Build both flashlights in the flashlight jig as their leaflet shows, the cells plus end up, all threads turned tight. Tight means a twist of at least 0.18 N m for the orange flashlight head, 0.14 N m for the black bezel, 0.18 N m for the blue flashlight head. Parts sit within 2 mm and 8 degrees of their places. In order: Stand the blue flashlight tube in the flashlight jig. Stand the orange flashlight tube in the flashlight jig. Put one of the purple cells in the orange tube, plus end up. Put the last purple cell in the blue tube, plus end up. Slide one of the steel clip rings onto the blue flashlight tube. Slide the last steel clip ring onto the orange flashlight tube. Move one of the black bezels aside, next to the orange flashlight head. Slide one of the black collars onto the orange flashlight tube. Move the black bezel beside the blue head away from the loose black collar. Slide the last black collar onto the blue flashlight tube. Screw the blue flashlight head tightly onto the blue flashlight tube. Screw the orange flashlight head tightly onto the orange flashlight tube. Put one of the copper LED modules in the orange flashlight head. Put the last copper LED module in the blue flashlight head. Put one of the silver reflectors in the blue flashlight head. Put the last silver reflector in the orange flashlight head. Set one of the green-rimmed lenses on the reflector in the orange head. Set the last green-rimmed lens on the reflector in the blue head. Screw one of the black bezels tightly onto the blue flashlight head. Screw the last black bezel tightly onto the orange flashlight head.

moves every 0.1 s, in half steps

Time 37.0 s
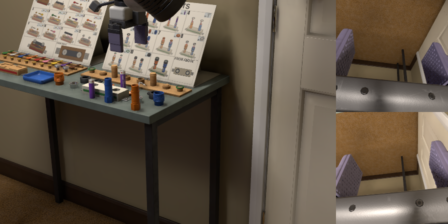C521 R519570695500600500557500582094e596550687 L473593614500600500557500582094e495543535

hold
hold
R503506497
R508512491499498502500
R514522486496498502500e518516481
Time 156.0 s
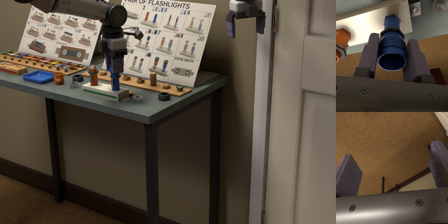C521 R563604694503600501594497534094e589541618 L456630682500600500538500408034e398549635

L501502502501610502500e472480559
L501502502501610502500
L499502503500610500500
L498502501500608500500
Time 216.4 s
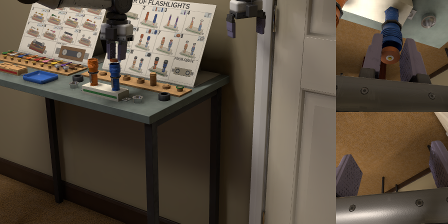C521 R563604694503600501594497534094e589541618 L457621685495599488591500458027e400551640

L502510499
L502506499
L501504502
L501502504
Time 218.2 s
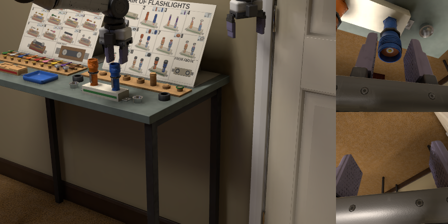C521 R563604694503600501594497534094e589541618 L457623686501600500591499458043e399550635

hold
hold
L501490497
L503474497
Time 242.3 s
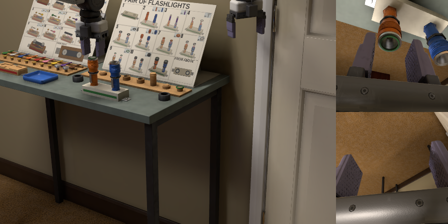C521 R563604694503600501594497534094e589541618 L437619696500600500591500458043e388541640

L584486493
L613504492
L617520493
L619532492
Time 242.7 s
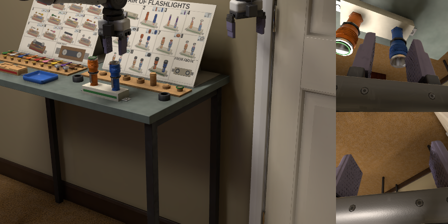C521 R563604694503600501594497534094e589541618 L459619695500600500591500458043e400551643

L618538490
L615542493
L615544493
L613548492e596534520
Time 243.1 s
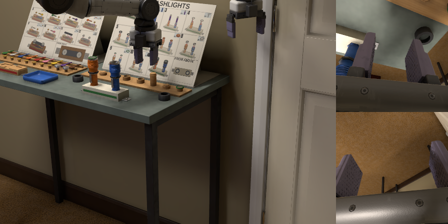C521 R563604694503600501594497534094e589541618 L484628693500600500591500458043e420561646

L608550491e596526520
L594550493e591520517
L580548494e580514515
L551540496
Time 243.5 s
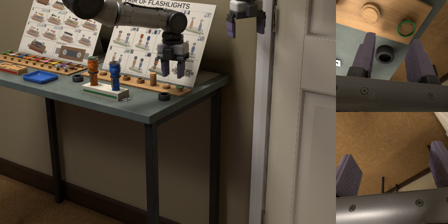C521 R563604694503600501594496534094e589541618 L505639692500600499591500458043e440566650

L527526498
L508512500
L502504499
hold
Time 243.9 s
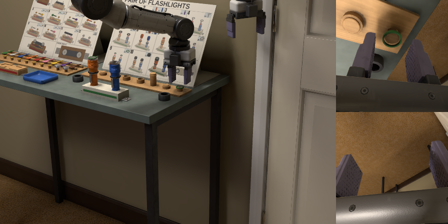C521 R563604694503600501594497534094e589541618 L509643691500600500591500458043e444566651

hold
L500506500501500502500
L500512500
L500514500
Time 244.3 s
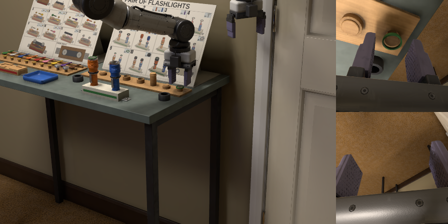C521 R563604694503600501594497534094e589541618 L509644691499600500591501458043e445566651

L500516500
L500514500
L500510500
hold
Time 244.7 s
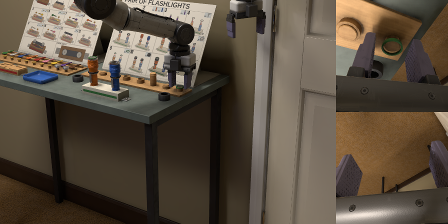C521 R563604694503600501594497534094e589541618 L509647691499600500591501458043e446566652

L500502500
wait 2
L500500500500500500460
L500500500500500500460
L500500500500500500460
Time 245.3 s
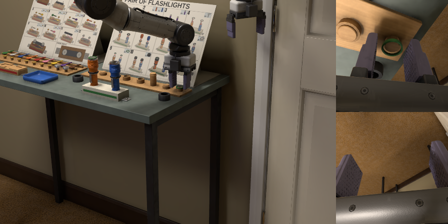C521 R563604694503600501594497534094e589541618 L509647691499600500591501458034e447566652

L500500500500500500462
hold
hold
L500498500
L496486499
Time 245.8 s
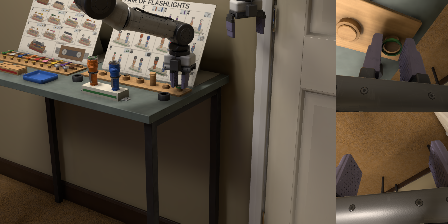C521 R563604694503600501594497534094e589541618 L509647691499600500591501458026e447566652

L487470498
L462454493498500501500
L436442489494500502500
L414440485491500505500
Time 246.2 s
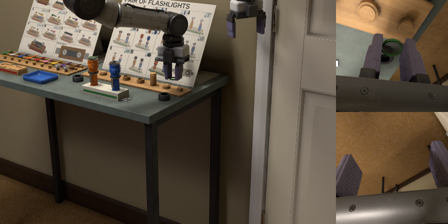C521 R563604694503600501594497534094e589541618 L501638690499600498591500458026e437565648

L405442484487500506500e412480488
L400444483485500507500e411474490
L396446482485500507500
L395450480486500509500
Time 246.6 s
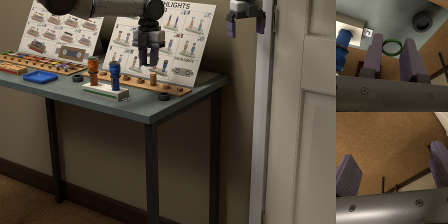C521 R563604694503600501594497534094e589541618 L480625686495599489591500458026e418560645

L395456480488500508500
L405466484487500506500
L418478486489500506500
L445492492491500505500
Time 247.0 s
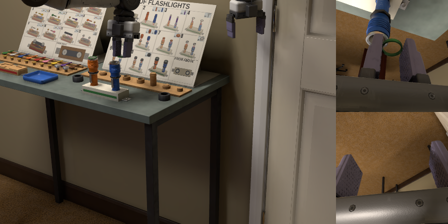C521 R563604694503600501594497534094e589541618 L460617683490598480591501458026e403553641

L469504495
L487508498
hold
L500500500
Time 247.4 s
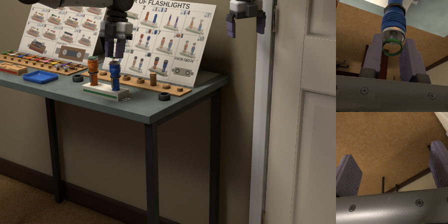C521 R563604694503600501594497534094e589541618 L455618682489597478591501458026e401551641

hold
hold
L500504500
L500510500
L502512499
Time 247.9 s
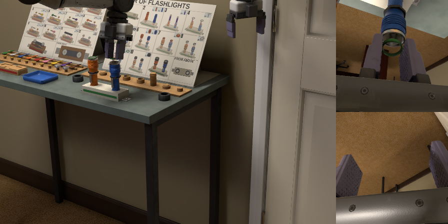C521 R563604694503600501594497534094e589541618 L455620682489597478591501458026e401552641

L502510499
L500508500
L501506502
L502502506
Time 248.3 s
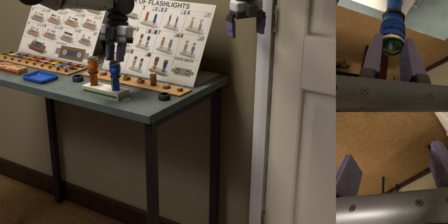C521 R563604694503600501594497534094e589541618 L456621682489597478591501458026e402552641

L502500506505500496500
L501500502516500491500
L499502498522500489500
L499502498522500491500
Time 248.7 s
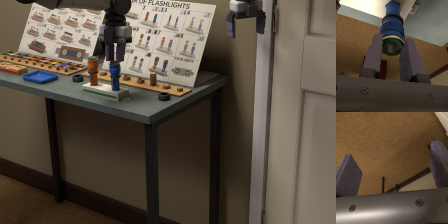C521 R563604694503600501594497534094e589541618 L456621683495599490591500458026e400551637

L500502500520500492500
L499502498517500493500
L499502498509500495500
hold
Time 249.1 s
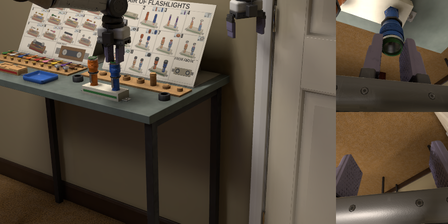C521 R563604694503600501594497534094e589541618 L456622682499600499591500458026e397548633

hold
L498500501500500500500
L498500501500500500529
hold
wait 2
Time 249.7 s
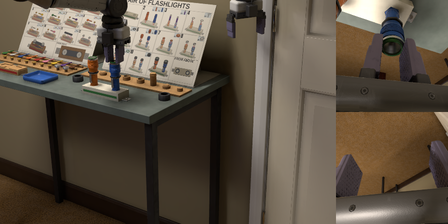C521 R563604694503600501594497534094e589541618 L456622682499600499591500458026e397548633

hold
hold
hold
hold
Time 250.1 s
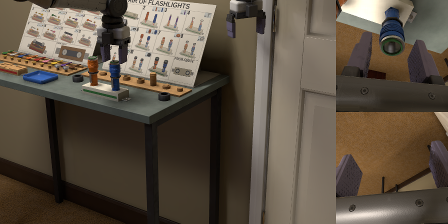C521 R563604694503600501594497534094e589541618 L456622682499600499591500458055e397548633

hold
hold
hold
L502490499
L504474499500496500500
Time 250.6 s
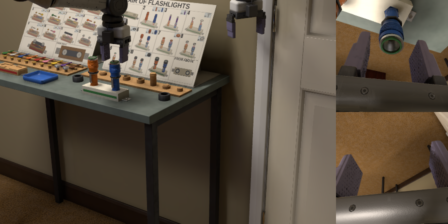C521 R563604694503600501594497534094e589541618 L456620682499600499591500458055e397548633

L528472495500482500500e510508497
L564480490500462500500
L594506487502438499500
L608536485502418499500
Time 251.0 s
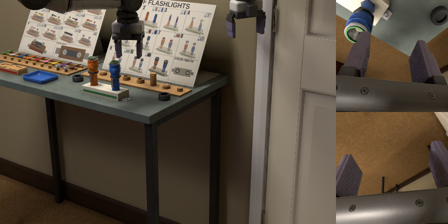C521 R563604694503600501594497534094e589541618 L471619680500600500600500492055e406554630

L608560485500408500500
L603572487500406500500
L586580488500406500500e627526464
L568582489502410499500e613514473
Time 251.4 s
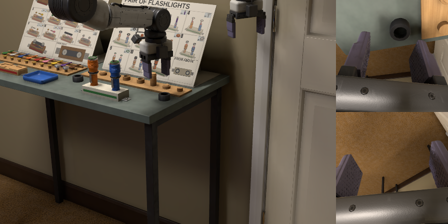C521 R563604694503600501594497534094e589541618 L491635677500600499581500559055e436563621

L544568493503426501500e586506481
L522546495500450500500
L504526499500472500500
L498510501
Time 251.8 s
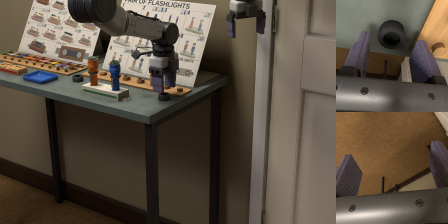C521 R563604694503600501594497534094e589541618 L496644677500600499557501582055e449564619

hold
hold
hold
hold
L500510500
